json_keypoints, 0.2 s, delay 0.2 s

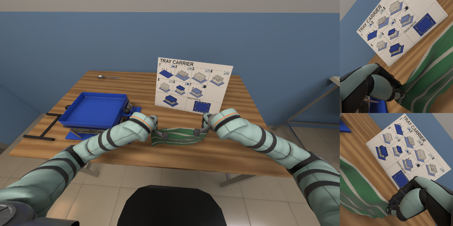R 415 -125 141, -1 0 -100, 100 1 -1, 0, tips 13 26 104, 17 37 104, 5 37 105. L 406 99 117, -1 0 -100, -100 0 1, 0, tips 12 -30 106, 17 -43 106, 1 -42 107. Base. Head 4 44. Camera 139 6 582, 62 5 -78, 7 -100 -1
{"right": {"points": [416.0, -125.3, 261.0, 404.9, -125.4, 141.1, 424.9, -125.2, 141.0], "thumb": [12.6, 25.6, 104.0], "index": [17.3, 37.0, 103.7], "middle": [5.4, 37.2, 105.1]}, "left": {"points": [406.9, 99.6, 236.9, 396.2, 99.1, 116.9, 416.2, 99.1, 116.8], "thumb": [11.9, -30.0, 106.0], "index": [17.2, -42.7, 105.6], "middle": [1.2, -41.6, 106.9]}, "base": [0.0, 0.0, 0.000], "head": [0.071, 0.769]}

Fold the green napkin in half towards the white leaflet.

{"right": {"points": [476.5, -125.4, 231.5, 459.7, -124.8, 112.2, 479.6, -124.7, 111.1], "thumb": [14.5, 43.0, 98.3], "index": [15.9, 26.5, 98.3], "middle": [4.1, 31.1, 101.5]}, "left": {"points": [458.6, 100.0, 212.0, 442.3, 99.4, 92.7, 462.2, 99.5, 91.6], "thumb": [14.9, -57.2, 95.0], "index": [16.2, -28.9, 99.9], "middle": [4.5, -31.2, 101.1]}, "head": [0.068, 0.769]}
